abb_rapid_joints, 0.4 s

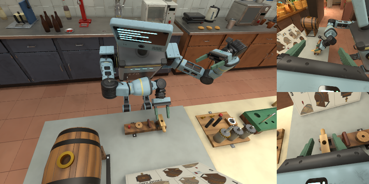R joints 130 2 -94 103 -135 94 100, 553 73 107, 76 1 -65, 1 -100 -1, 62. L joints 100 52 3 102 -54 98 -28, 419 304 401, 19 -93 -32, -96 -11 -26, 110. Torso joints 278. Base. Camera 959 -191 793, -67 15 -72, 17 98 5
T_ROB_R: MoveAbsJ [130.3,2.5,-93.6,102.7,-134.6,94.2,99.9], vmax, fine, tool0;
T_ROB_R: g_MoveTo 62.0;
T_ROB_L: MoveAbsJ [99.9,51.8,3.4,102.4,-54.2,97.6,-28.4], vmax, fine, tool0;
T_ROB_L: g_MoveTo 110.0;
Set_torso [278.3];
Set_base [0.0,0.0,0.0];

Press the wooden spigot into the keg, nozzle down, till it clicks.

T_ROB_R: MoveAbsJ [125.5,2.5,-97.9,101.2,-140.2,91.0,101.7], vmax, fine, tool0;
Set_base [-0.2,0.0,0.0];
